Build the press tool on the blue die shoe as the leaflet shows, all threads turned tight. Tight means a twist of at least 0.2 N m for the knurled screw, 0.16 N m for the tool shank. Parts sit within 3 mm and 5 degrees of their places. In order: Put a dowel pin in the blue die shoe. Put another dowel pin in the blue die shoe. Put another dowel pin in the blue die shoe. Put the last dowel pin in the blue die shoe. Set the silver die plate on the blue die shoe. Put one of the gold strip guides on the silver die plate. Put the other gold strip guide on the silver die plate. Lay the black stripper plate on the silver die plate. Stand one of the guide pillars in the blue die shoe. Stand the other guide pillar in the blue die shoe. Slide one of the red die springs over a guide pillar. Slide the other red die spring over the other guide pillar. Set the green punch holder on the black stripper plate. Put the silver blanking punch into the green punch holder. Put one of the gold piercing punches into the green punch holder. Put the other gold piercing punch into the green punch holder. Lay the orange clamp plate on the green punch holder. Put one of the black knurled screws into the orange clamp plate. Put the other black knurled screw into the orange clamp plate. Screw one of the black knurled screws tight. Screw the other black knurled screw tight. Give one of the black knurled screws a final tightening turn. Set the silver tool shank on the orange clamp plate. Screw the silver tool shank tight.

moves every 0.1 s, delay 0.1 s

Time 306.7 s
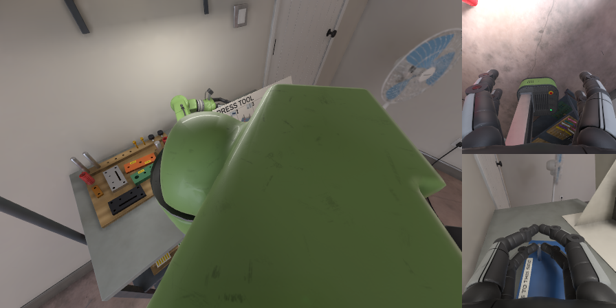C549 R496625442587527540542500409000t518494646i518507646m482510647r482490647e468602345 L479649086500600500402500521126t518574647i518426647m482426647r482574647e481611159 E417549

R500505499
R500504499
R501503499
Rt500500499i500499499m500497498r500503498
Rt500495500i500504500m500502499r500499499
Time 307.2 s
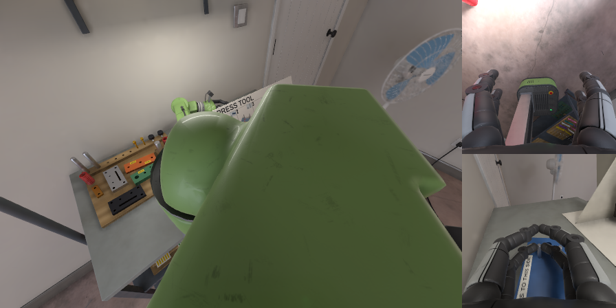C549 R496628442587527540542500409000t518494646i518507646m482510647r482490647e468602345 L479649086500600500402500521126t518574647i518426647m482426647r482574647e481611159 E417549

Rt500492501i500508501m500505500r500496500
Rm500505500r500495500
hold
Rt500498500r500498500
Ri500501500
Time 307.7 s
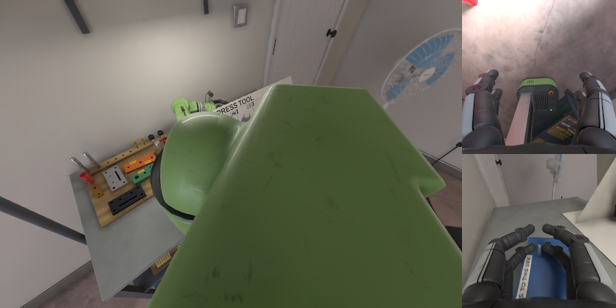C549 R496628442587527540542500409012t518486647i518514647m482515647r482485646e468602345 L479649086500600500402500521126t518574647i518426647m482426647r482574647e481611159 E417549

hold
R500497499
R500494499
R501489499
R501484499
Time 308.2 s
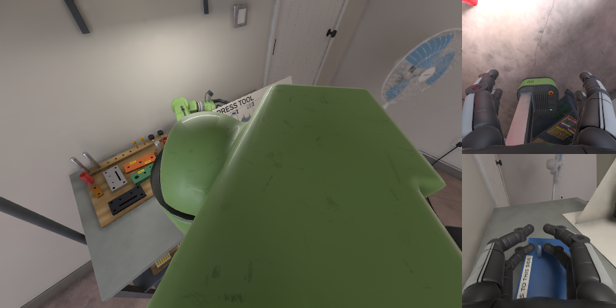C549 R496627442587527540542500409014t518485647i518515647m482515647r482485646e468602345 L479649086500600500402500521126t518574647i518426647m482426647r482574647e481611159 E417549

R501481499
R501479499
R501481499
R501484499
R500491498
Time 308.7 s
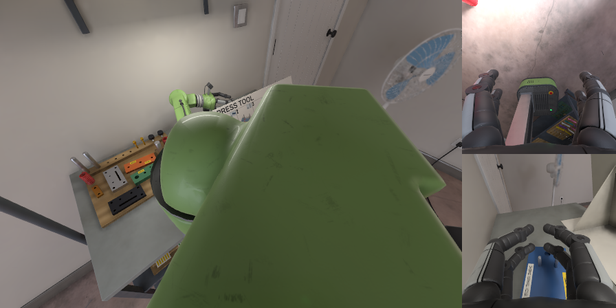C549 R496617442587527540542500409014t518485647i518515647m482515647r482485646e468600345 L479649086500600500402500521126t518574647i518426647m482426647r482574647e481611159 E417549

R500496499
hold
R501499499
hold
hold
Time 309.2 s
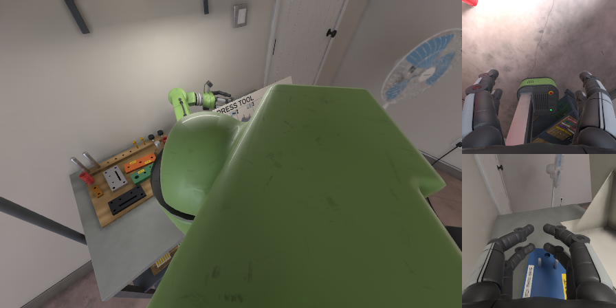C549 R496616442587527540542500409014t518485647i518515647m482515647r482485646e468600345 L479649086500600500402500521126t518574647i518426647m482426647r482574647e481611159 E417549

R501496499 L501498499
R501492499e500493500 L501494499e500493500
R500488499e500487500 L500489499e500488500
R500483499e500482500 L500484499e500484500
R501479499e500481500 L501480499e500480500
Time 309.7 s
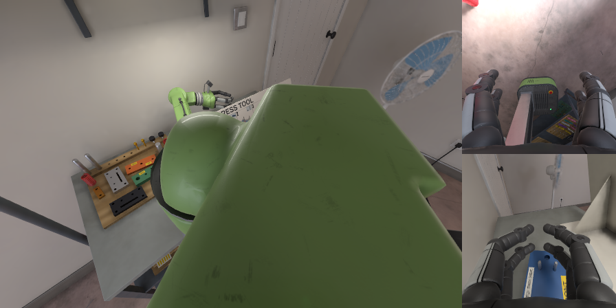C549 R496616442587527540542500409014t518485647i518515647m482515647r482485646e468600344 L479649086500600500402500521126t518574647i518426647m482426647r482574647e481611158 E417549

R501474499e500479500 L501476499e500477500
R501473499e500478500 L501474499e500475500
R500474499e500477500 L500475499e500475500
R501476499e500477500 L500477499e500476500
R501477499e500477500 L501479499e500478500
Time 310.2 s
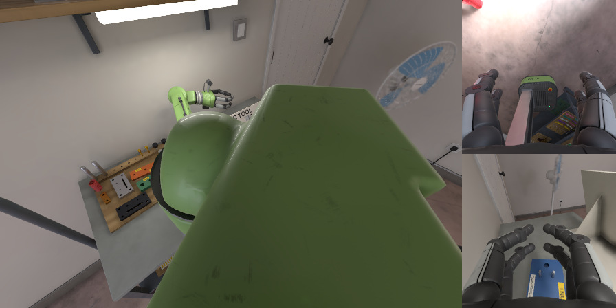C549 R496614442587527540542500409014t518485647i518515647m482515647r482485646e468601345 L479648086500600500402500521126t518574647i518426647m482426647r482574647e481611158 E417549

R501477499e500477500 L501479499e500479500
R500477499e500478500 L501479499e500478500
R500477499e500478500 L500478499e500478500
R501477499e500478500 L500478499e500478500
R501478499e500478500 L501479499e500479500
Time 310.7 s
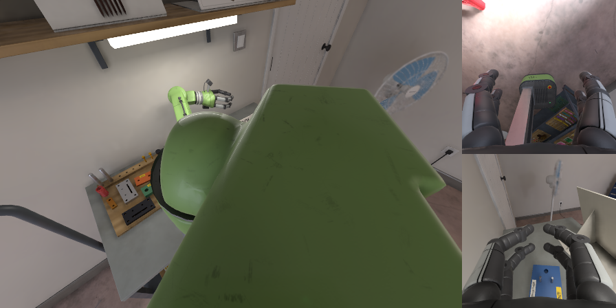C549 R496614442587527540542500409014t518485647i518515647m482515647r482485646e468601345 L479648086500600500402500521126t518574647i518426647m482426647r482574647e481610158 E417549

R501478499e500479500 L501479499e500479500
R501478498e500479500 L501480499e500479500
R501476498e500478500 L500478499e500477500
R500476499e500477500 L501478499e500477500
R500477499e500478500 L501479499e500478500
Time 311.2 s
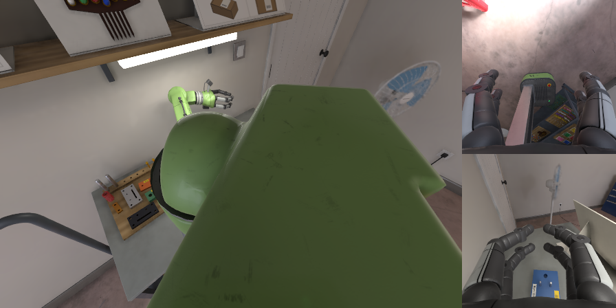C549 R496614442587527540542500409014t518485647i518515647m482515647r482485646e468601344 L479647086500600500402500521126t518574647i518426647m482426647r482574647e481611158 E417549

R501479499e500479500 L501480499e500480500
R501478499e500479500 L500479499e500479500
R501478499e500479500 L500479499e500479500
R501478499e500479500 L501480499e500480500
R501480499e500480500 L501481499e500480500
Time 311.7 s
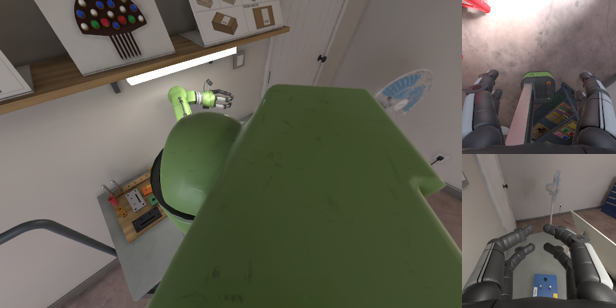C549 R496614442587527540542500409014t518485647i518515647m482515647r482485646e468600345 L479647086500600500402500521126t518574647i518426647m482426647r482574647e481610158 E417549

R501479498e500480500 L501481499e500480500
R500480498e500480500 L501482499e500481500
R500483499e500481500 L501485498e500483500
R501489499e500486500 L500490498e500488500
R501494499 L500495499
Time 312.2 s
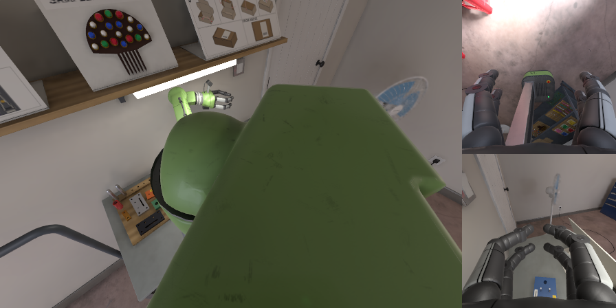C549 R496615442587527540542500409014t518485647i518515647m482515647r482485646e468599344 L479648086500600500402500521126t518574647i518426647m482426647r482574647e481610158 E417549

hold
Re500500500 Le501499501
hold
hold
hold
B497496500
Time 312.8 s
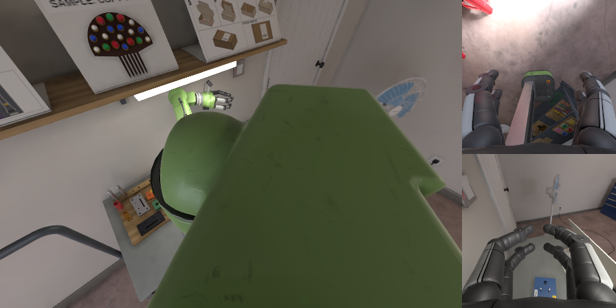C549 R496616442587527540542500409014t518485647i518515647m482515647r482485646e468599344 L479649086500600500402500521126t518574647i518426647m482426647r482574647e481610159 E417549

B488486501
B478474502
B471465502
B469464501
B473469501
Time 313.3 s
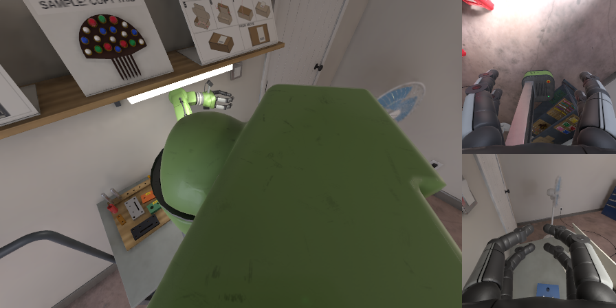C548 R498614443587526541542501409014t518485647i518515647m482515647r482485646e474599349 L480650087501600501402501521126t518574647i518426647m482426647r482574647e486610163 E417549

B483480501
hold
hold
hold
hold
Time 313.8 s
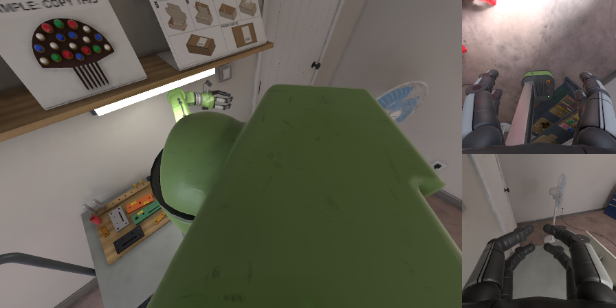C549 R495616440587528540542500409014t518485647i518515647m482515647r482485646e466600341 L477648084500600500402500521126t518574647i518426647m482426647r482574647e479610155 E417549

hold
hold
hold
R501500500
hold
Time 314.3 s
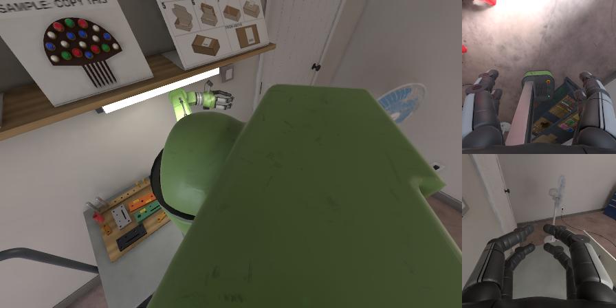C549 R497616442587527540542500409014t518485647i518515647m482515647r482485646e468599344 L479648086500600500402500521126t518574647i518426647m482426647r482574647e480610158 E417549

hold
R499498497 E506501
E526503
E555507
E578510
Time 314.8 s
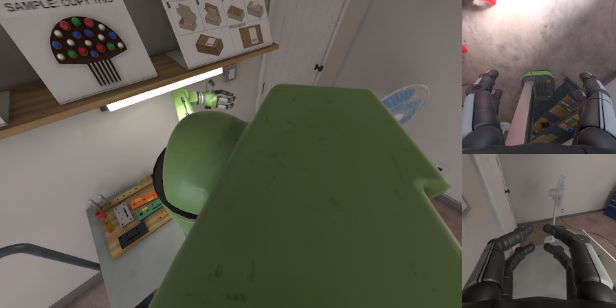C549 R503615443589527538539500408014t518485647i518515647m482515647r482485646e473599346 L475649087500600500403500524126t518574647i518426647m482426647r482574647e480610160 E419549

E583511
E564508
hold
hold
hold
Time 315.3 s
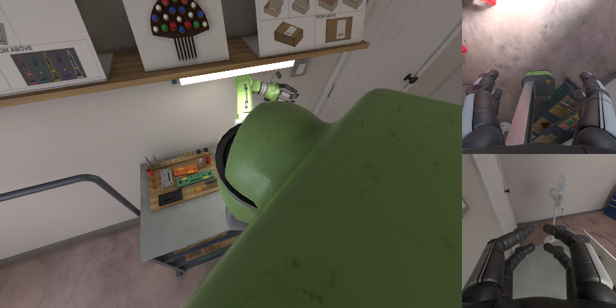C551 R577614428596527505505500400014t518485647i518515647m482515647r482485646e515598348 L427648105500600500417500556126t518574647i518426647m482426647r482574647e456609171 E439552

hold
hold
hold
R498500498i500501500
R491505496500499503500t500494500i500506500m500506500r500494500
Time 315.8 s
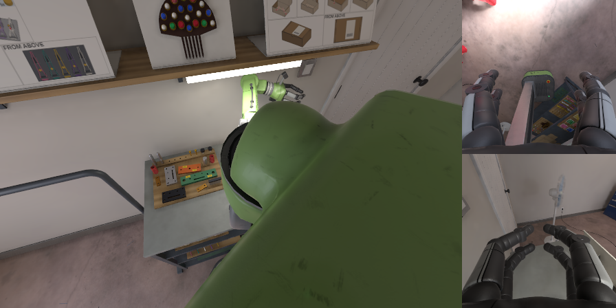C552 R581614427596527503503500400014t518485647i518515647m482515647r482485646e517598348 L425647106500600500418500557126t518574647i518426647m482426647r482574647e455609172 E440552

R482512494500499506500t500488500i500512500m500511500r500488500
R471519491500498510500t500484500i500516500m500516500r500483500
R462525489499497513500t500482500i500519500m500519500r500481500
R457528488499497514500t500482500i500519500m500519500r500481500
R455528487499497514500t500482500i500520500m500520500r500481500
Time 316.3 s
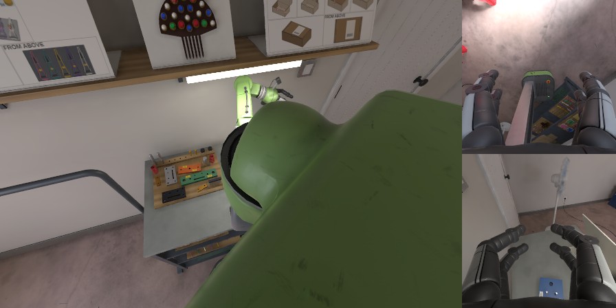C552 R569623424591540506507500400045t518469647i518530647m482530647r482470647e512603343 L425648106500600500418500557126t518574647i518426647m482426647r482574647e456609172 E440552

R454527487499497514500t500482500i500519500m500519500r500481500
R454526487498497514500t500482500i500519500m500519500r500481500 L501500499
R453525487498497514500t500484500i500519500m500519500r500481500
R453524486498498514500t500481499i500519499m500519499r500481499
R452522486498498514500t500488499
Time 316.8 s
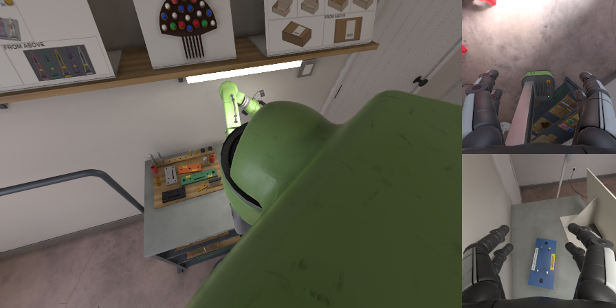C552 R544638418578561510513500401101t518441647i518558647m482558647r482442647e505609336 L425648106500600500418500557126t518574647i518426647m482426647r482574647e456609172 E440552

R451521485498497514500
R451520485498497513500t500498500r500498500
R451520484497498513500m500501500
R451518484497498513500
R451517484498497512500
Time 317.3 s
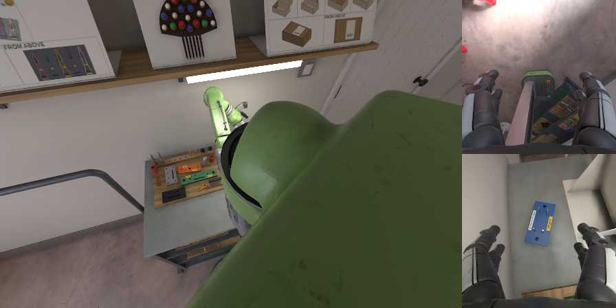C552 R517651410561579511518500402126t518428646i518571646m482571646r482429646e499612330 L425648106500600500418500557126t518574647i518426647m482426647r482574647e456609172 E440552

R451516483498497512500
R450514482497498512500
R451514481497498511500
R451514481497498511500
R451513481497498511500
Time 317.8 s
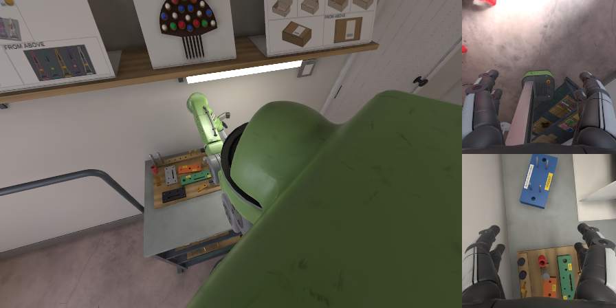C552 R489659401543590510523500403126t518428646i518571646m482572646r482429646e493615325 L425648106500600500418500557126t518574647i518426647m482426647r482574647e456609172 E440552

R451511481497498511500
R451511480498498510500
R450511479498498510500
R450511478497498510500
R451510478497498509500
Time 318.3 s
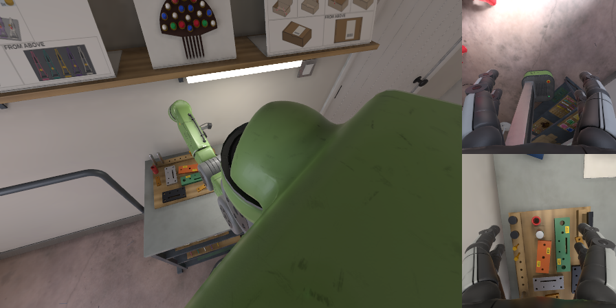C552 R462667391526596507527500404126t518428646i518571646m482572646r482429646e486617321 L425648106500600500418500557126t518574647i518426647m482426647r482574647e456609172 E440552

R451511479498498509500
R451513479498498509500
R453515478498498508500
R454518479498498508500
R456524480498498508500
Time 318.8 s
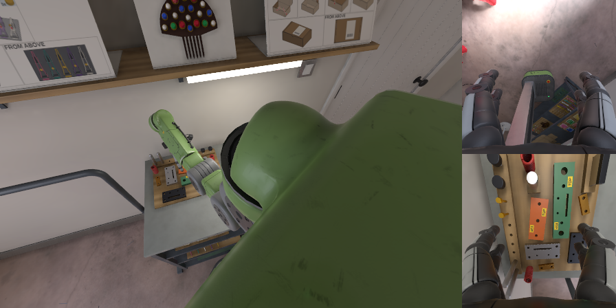C551 R435674379511599503530500405126t518428646i518571646m482572646r482429646e478619319 L425648106500600500418500557126t518574647i518426647m482426647r482574647e456609172 E440552

R460529482498498508500
R470534486499499506500
R481534491499500504500
R491526496500500503500
R498514499
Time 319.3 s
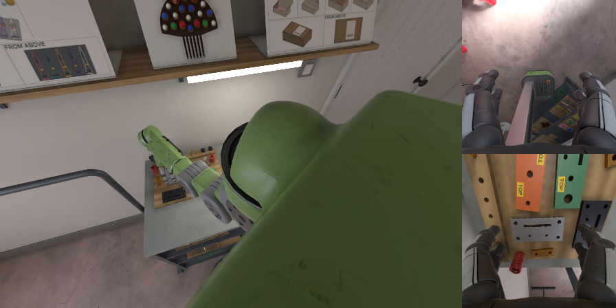C551 R416690370502600499533499406126t518428646i518571646m482572646r482429646e471619318 L426648106500600500418500557126t518574647i518426647m482426647r482574647e456609172 E440552

R502507500
hold
R502501501
hold
hold
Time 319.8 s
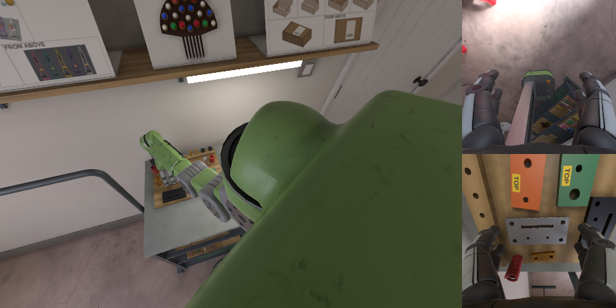C551 R415694370500600500533500406126t518428646i518571646m482572646r482429646e471620318 L426648106500600500418500557126t518574647i518426647m482426647r482574647e456609172 E440552

hold
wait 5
R502499501
hold
hold
hold
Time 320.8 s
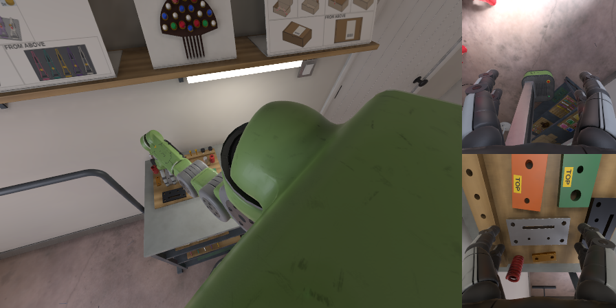C551 R415694370500600500533500406126t518428646i518571646m482572646r482429646e471620318 L426648106500600500418500557126t518574647i518426647m482426647r482574647e456609172 E440552

R501506500
R502512501
R502513501
R501512500
R501508499
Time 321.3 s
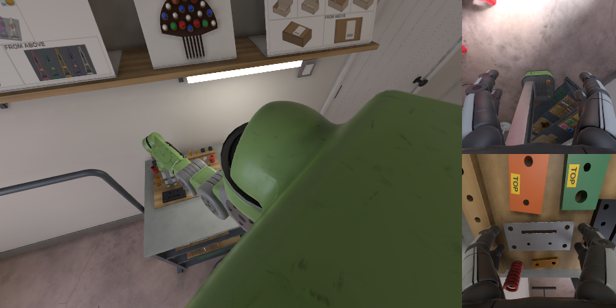C551 R416699371500600500533500406126t518428646i518571646m482572646r482429646e470620319 L426648106500600500418500557126t518574647i518426647m482426647r482574647e456609172 E440552

hold
R501499500
Rt500504500i500497500m500496500r500503500
Rt500509500i500491500m500491500r500509500
Rt500512500i500488500m500487500r500512500
Rt500510500i500488500m500488500r500512500
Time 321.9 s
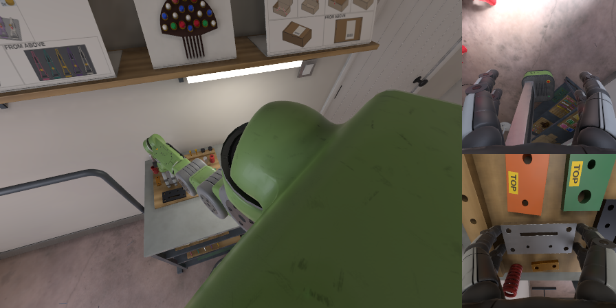C551 R416700371500600500533500406116t518434647i518566647m482566646r482434647e470619319 L426648106500600500418500557126t518574647i518426647m482426647r482574647e456609172 E440552

Rt500503502i500492502m500492502r500508502
Rt500514504i500474504m500474504r500526504
Rt500527504i500457502m500456502r500543502
Rt500531503i500452500m500452500r500548500
Rt500530502i500454499r500548499
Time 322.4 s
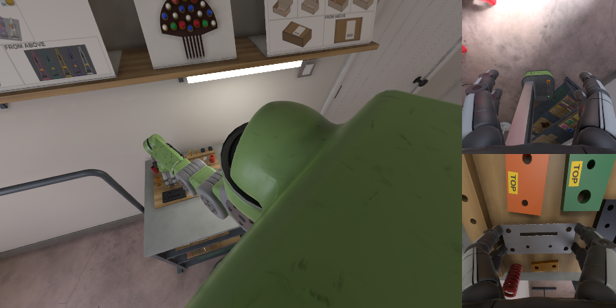C551 R416700371500600500533500405112t518435648i518563647m482563647r482436647e470620319 L426648106500600500418500557126t518574647i518426647m482426647r482574647e456609173 E440552

hold
R501499500
R501498500i500454499
R501496500
R501494500
R501491500
R500489501
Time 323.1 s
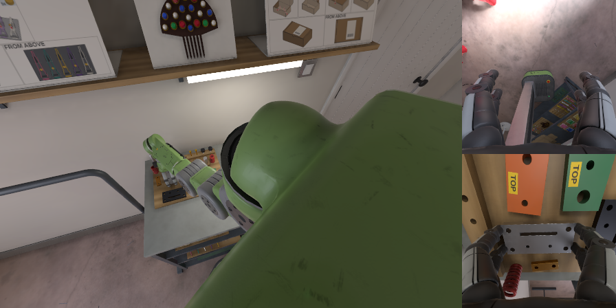C552 R416700370500600500533500406112t518436648i518563647m482563647r482436647e471620318 L426648106500600500418500557126t518574647i518426647m482426647r482574647e456608172 E440552

R501489500
R501490499
hold
hold
hold
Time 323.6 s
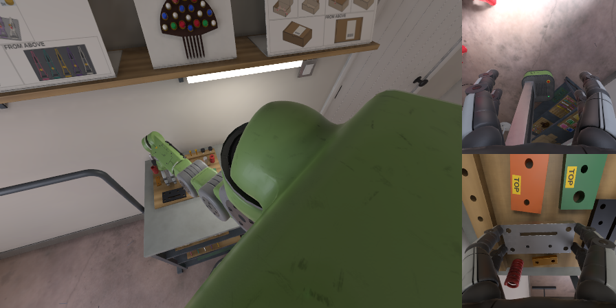C552 R416697370500600500533500406112t518436648i518563647m482563647r482436647e471620318 L426648106500600500418500557126t518574647i518426647m482426647r482574647e456609172 E440552

R506488501500497501500
R513478503500493501500
R523469507500488500500
R532466510500484499500
R537467516500482499500
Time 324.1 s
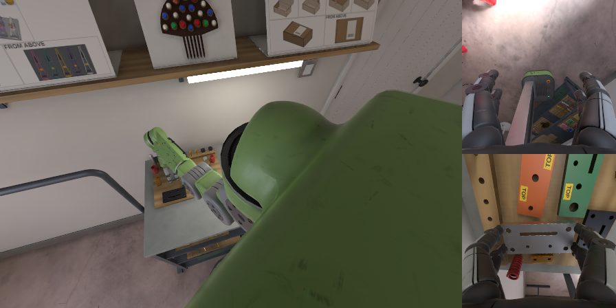C552 R421690372500600500542500409111t518436648i518563647m482563647r482436647e475622317 L426648106500600500418500557126t518574647i518426647m482426647r482574647e457608172 E440552

R538471521500481500500
R538475527500480500500
R538479531499480499500
R540481533500481499500
R542481532500482499500
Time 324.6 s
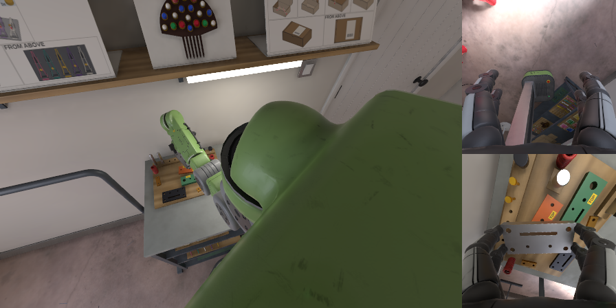C552 R440676385500600500571500430111t518436648i518563647m482563647r482436647e484621321 L426648106500600500418500557126t518574647i518426647m482426647r482574647e456609172 E440552

R546482529500483499500
R548481525500485500500
R551483520501487500500
R552484517501489500500
R553485514500490500500
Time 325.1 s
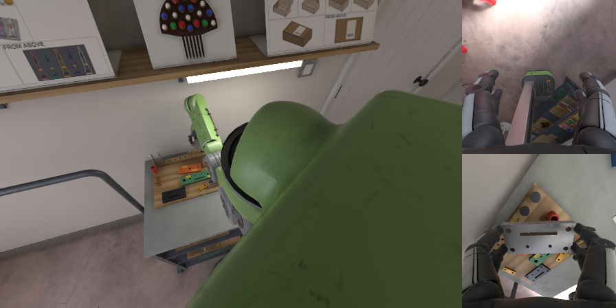C552 R464668399500600500589500454111t518436648i518563647m482563647r482436647e493616328 L426647106500600500418500557126t518574647i518426647m482426647r482574647e456608172 E440552

R554484512500491499500
R554485509500492499500
R554486508500492499500
R555485507500493500500
R555485507501493500500
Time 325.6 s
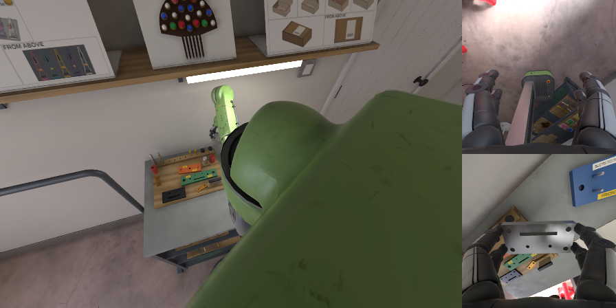C552 R493662406500600500595500470111t518436648i518563647m482563647r482436647e505612331 L425647106500600500418500557126t518574647i518426647m482426647r482574647e456609172 E440552

R555486506501493499500
R555487506500493499500
R555490507500493500500
R555497507500493500500
R553508506500494499500
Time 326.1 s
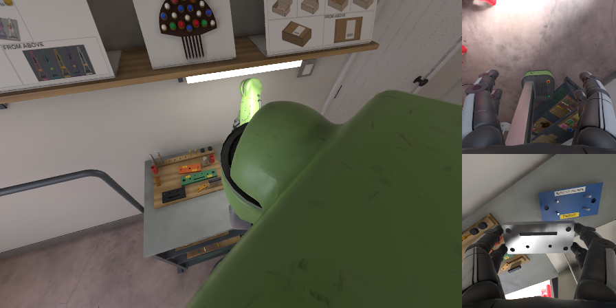C552 R522657411499600501598501483111t518436648i518563647m482563647r482436647e517607335 L425647106500600500418500557126t518574647i518426647m482426647r482574647e456609172 E440552

R549518505501494499500
R539531504501495499500t500529502r500549499
R528540503501496500500
R516543500
R508538500
